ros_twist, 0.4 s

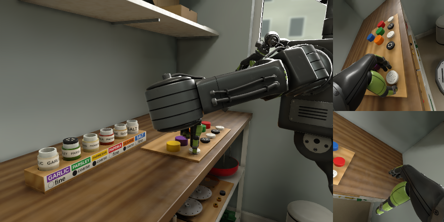R 453 -368 255, 0 -1 -100, 100 0 0, 96, tips 15 -12 123, 21 106 124, 4 106 125, -13 107 122, -28 104 102. L 360 173 36, 0 0 -100, -63 77 0, 51, tips 15 -13 125, 24 -78 126, 6 -79 125, -10 -40 66, -21 -39 60. Base. Camera -132 811 333, 69 -69 -21, -70 -71 2

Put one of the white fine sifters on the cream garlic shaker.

right_twist: {linear: {x: 0.000, y: 0.000, z: 0.000}, angular: {x: 0.00, y: 0.00, z: 0.00}}
right_gripper: {position: 0.096}
right_thumb: {thumb_x: 0.000, thumb_y: 0.000, thumb_z: 0.000}
right_index: {index_x: 0.000, index_y: 0.000, index_z: 0.000}
right_middle: {middle_x: 0.000, middle_y: 0.000, middle_z: 0.000}
right_ring: {ring_x: 0.000, ring_y: 0.000, ring_z: 0.000}
right_little: {little_x: 0.000, little_y: 0.000, little_z: 0.000}
left_twist: {linear: {x: 0.000, y: 0.002, z: -0.013}, angular: {x: 0.00, y: 0.00, z: 0.00}}
left_gripper: {position: 0.037}
left_thumb: {thumb_x: 0.000, thumb_y: -0.011, thumb_z: 0.000}
left_index: {index_x: 0.000, index_y: 0.017, index_z: 0.000}
left_middle: {middle_x: 0.000, middle_y: 0.012, middle_z: 0.000}
left_ring: {ring_x: 0.000, ring_y: 0.000, ring_z: 0.000}
left_little: {little_x: 0.000, little_y: 0.000, little_z: 0.000}
cmd_vel: {linear: {x: 0.000, y: 0.000}, angular: {z: 0.000}}
